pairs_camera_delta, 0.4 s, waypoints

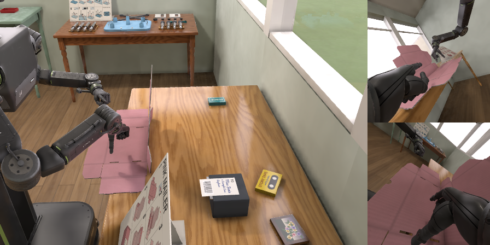R -254 78 1230, -8 83 55, 20 -53 82, 61, tips 12 -11 103, 13 88 104, 5 37 62, -9 34 55, -18 33 50. L -387 -59 1546, 23 96 -13, -52 24 82, 0, tips 22 -70 73, 23 -121 81, 5 -34 54, -8 -32 49, -20 -31 46. Base. Camera 1567, -1 -85 -53

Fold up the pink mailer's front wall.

R: position x=+38 y=-4 z=+74 rotation rx=-0.7 ry=-9.6 rz=-11.4 grip=-1 thumb thumb_x=+0 thumb_y=+1 thumb_z=+0 index index_x=+0 index_y=+0 index_z=+0 middle middle_x=+0 middle_y=+0 middle_z=+0 ring ring_x=+0 ring_y=+0 ring_z=+0 little little_x=+0 little_y=+0 little_z=+0 | L: position x=-55 y=+95 z=-26 rotation rx=-11.3 ry=-3.5 rz=-7.3 thumb thumb_x=+1 thumb_y=+0 thumb_z=+0 index index_x=+0 index_y=+0 index_z=+0 middle middle_x=+0 middle_y=+0 middle_z=+0 ring ring_x=+0 ring_y=+0 ring_z=+1 little little_x=+0 little_y=+0 little_z=+1 | base forward=+0 left=+0 turn_left=+0.0
